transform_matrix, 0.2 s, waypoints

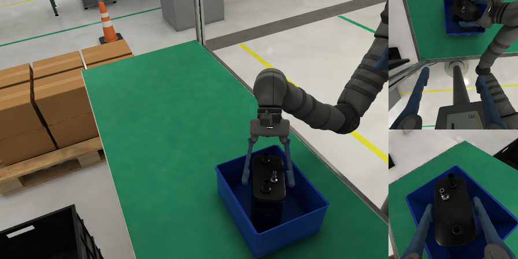R 640 -126 950, 40 54 -74, 80 -60 0, 102. L 416 -7 1232, 0 0 -100, -35 -94 0, 124. Camera 1021 268 1612, -32 -68 -66, -87 49 -9
right matrix: 0.443 0.801 0.404 0.640 0.594 -0.599 0.536 -0.126 0.671 0.003 -0.741 0.950; gripper: 0.102
left matrix: 0.936 -0.352 0.000 0.416 -0.352 -0.936 0.000 -0.007 0.000 0.000 -1.000 1.232; gripper: 0.124

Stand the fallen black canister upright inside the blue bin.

right matrix: 0.442 0.802 0.403 0.639 0.596 -0.598 0.536 -0.127 0.671 0.003 -0.742 0.954
